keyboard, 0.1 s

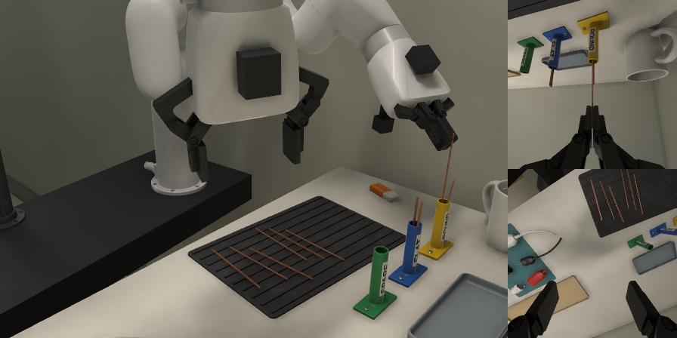R -7 202 481, 3 100 7, 94 -5 33, 89. L 270 259 709, 36 60 -72, 89 2 46, 1. Camera 445, 0 41 91, 100 0 0

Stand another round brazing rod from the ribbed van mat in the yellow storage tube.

L> f12 x1
